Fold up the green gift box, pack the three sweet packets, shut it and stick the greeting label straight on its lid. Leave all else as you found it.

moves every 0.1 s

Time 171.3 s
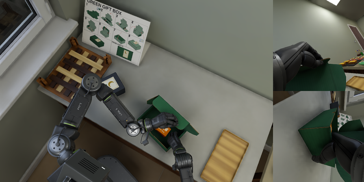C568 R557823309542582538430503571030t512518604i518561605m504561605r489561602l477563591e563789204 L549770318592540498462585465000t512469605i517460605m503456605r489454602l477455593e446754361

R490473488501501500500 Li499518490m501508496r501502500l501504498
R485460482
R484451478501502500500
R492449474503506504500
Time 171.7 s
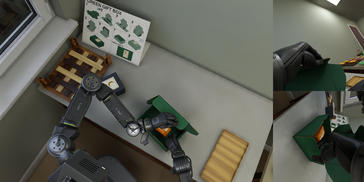C568 R553810303543582538431502572030t512518604i518561605m504561605r489561602l477563592e565785200 L549770318592540498462585464000t512469605i517460605m504456605r490454603l476455592e446754361

R503455472505510508500t500497500i500503500m500503500r500503500l500503500
R515466473508514511500t500491500i500509500m500509500r500509500l500506500
R521477475509515513500t500486500i500514500m500514500r500513500l500510500
R525484477510516514500t500483500i500517500m500517500r500515500l500513499
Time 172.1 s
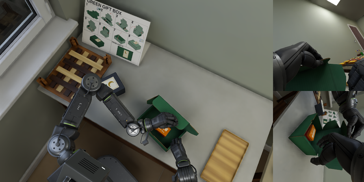C568 R557799295538584539443488581052t512507604i518572605m504572605r489572602l477572592e565777189 L548770318592540498462585464000t512469605i517460605m504456605r490454603l476455592e446754361

R526486478510517514500t500483500i500516500m500516500r500514500l500513497
R526487479510517514500i500510500m500511500r500510500
R526487481511517514500i500505500r500507500l499506497
R525487486511517513500
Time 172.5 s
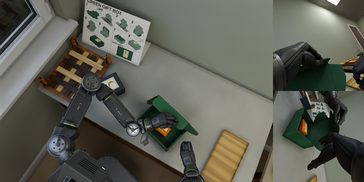C568 R566795288532585542463470588080t512493604i518586605m503585606r489585602l477583589e562770177 L548770318592540498462585464000t512469605i517460605m504456605r490454603l476455592e446754361

R524487493512516513500
R522487502513516512500
R522488510514516512500
R520488517514516512500
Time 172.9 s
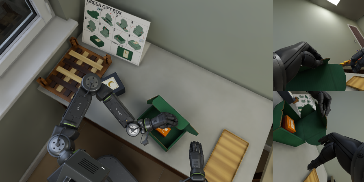C568 R574791289528583549485454587080t512493604i518586605m504586606r489586602l477582589e560768173 L548770318592540498462585464000t512469605i517460605m504456605r490454603l476455592e446754361

R519487521515515511500
R519487523515515511500
R519487524515516511500
R519487524515516511500
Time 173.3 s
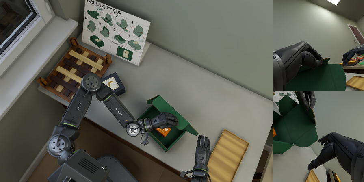C568 R580787297527578557506440579080t512493604i518586605m504586606r489586602l477582589e560778179 L549770318592540498462585464000t512469605i517460605m504456605r490454603l476455592e446754361

R519487524515516511500
R519487524515516511500 Lr500502499l502503499
R518488524515516511500
R517489528516516510500
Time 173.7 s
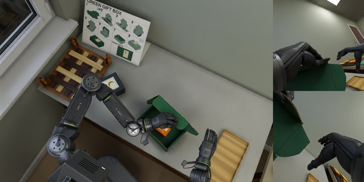C568 R586783304527572564525431568080t512493604i518586605m504586606r489586602l477582589e558792190 L549770318592540498462585464000t512468605i517460605m504456605r490454603l477455593e446754361

R517490532515516509500
R513492534513513507500
R509495531511510505500
R504497522
